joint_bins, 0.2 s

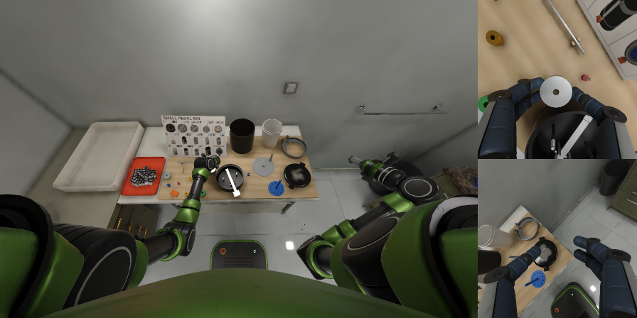R joints 58 2 131 61 -100 92, 424 -500 1242, 56 -26 -79, -63 -75 -20, 50, tips 0 -34 146, 12 33 147, -12 33 147. L joints -6 6 79 17 -45 132, 587 170 921, 17 20 -97, 75 -66 0, 39, tips 0 27 145, 12 -28 147, -12 -29 146. Torso joints 830. Base. Head 0 58. Camera 102 -1 1822, 53 0 -85, 0 -100 0

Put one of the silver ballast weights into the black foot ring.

128 128 128 128 128 128 101 128 128 128 128 128 128 128 128 128 135 141 126 157 95 75 49 128 128 128 128 128 128 128 128 128 128 128 128 128 128 128
